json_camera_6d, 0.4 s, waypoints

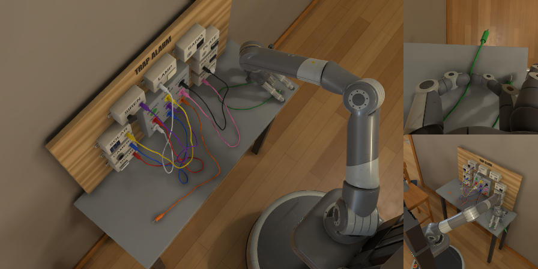R 245 -232 1710, 26 13 96, 76 59 -29, 0, tips 0 -14 158, 30 125 157, 0 9 160, -30 125 157. Base. Camera 1490, 3 -38 -92
{"arm": {"position": [0.245, -0.232, 1.710], "rotation": [0.598, -0.800, -0.053, 0.757, 0.586, -0.289], "gripper": 0.000, "thumb": [0.000, -0.014, 0.158], "index": [0.030, 0.125, 0.157], "middle": [0.000, 0.009, 0.160], "ring": [-0.030, 0.125, 0.157]}, "base": [0.000, 0.000, 0.000]}

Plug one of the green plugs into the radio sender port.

{"arm": {"position": [0.246, -0.232, 1.710], "rotation": [0.593, -0.803, -0.057, 0.758, 0.581, -0.296], "gripper": 0.000, "thumb": [0.000, -0.008, 0.155], "index": [0.030, 0.121, 0.160], "middle": [0.000, -0.001, 0.156], "ring": [-0.030, 0.121, 0.160]}, "base": [0.000, 0.000, 0.000]}
